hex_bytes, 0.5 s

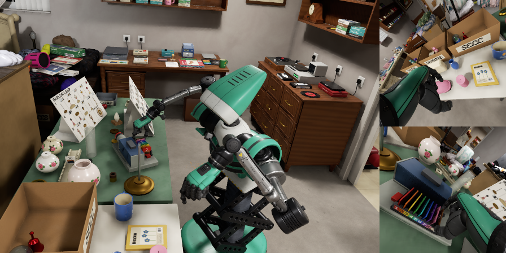R -219 878 1489, -9 99 -5, -85 -11 -51, 30, tips 14 16 124, 15 77 126, 6 45 63, -10 43 56, -22 42 51. L 69 657 757, -1 100 0, 87 0 49, 37, tips 15 -11 124, 15 -83 126, 6 -43 74, -10 -40 66, -21 -39 60. Base. Camera 1701, 4 46 89, 100 -8 0

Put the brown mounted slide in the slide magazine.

800800800800800800A297FF7AE8067F985E8078008008008008008008008008008008008008008008009C9800800800800800800800800800800800800800800800800800800
